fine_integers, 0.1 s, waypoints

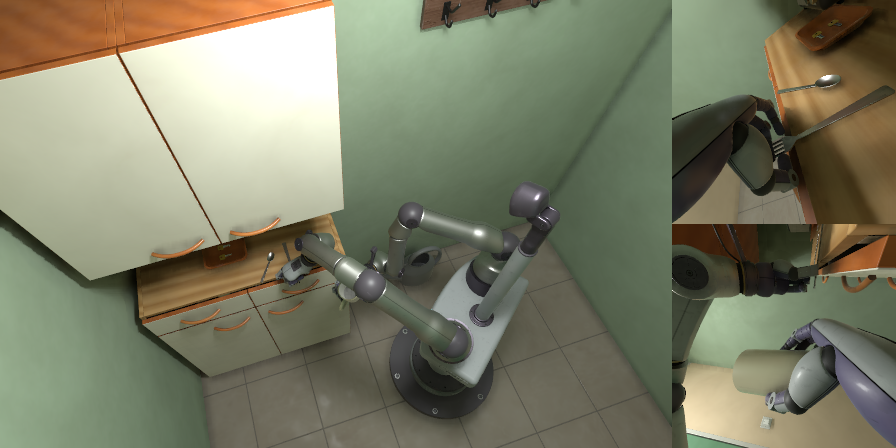R 399 239 946, -46 68 57, 77 63 -12, 64, tips 17 13 137, 26 94 138, 5 93 138, -15 87 134. L 620 295 891, 3 -2 -100, -51 -86 0, 11, tips 17 -28 113, 25 -74 114, 6 -37 99, -11 -31 88. Camera 32 741 2414, 33 -41 -85, -82 -58 -4
39855,23865,94619,-5282,-8355,-7566,6380,1662,1320,13658,2636,9359,13797,550,9342,13758,-1503,8717,13401,61966,29533,89116,30142,-8352,539,1087,1702,-2798,11286,2519,-7391,11424,550,-3679,9891,-1088,-3059,8812

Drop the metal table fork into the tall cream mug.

39894,23888,94662,-5359,-8307,-7640,4883,1802,3435,13362,2541,8013,13715,550,8490,13596,-1512,8516,13386,61968,29534,88420,30144,-8350,543,1112,1711,-2774,11287,2457,-7413,11430,550,-3654,9826,-1091,-3087,8745
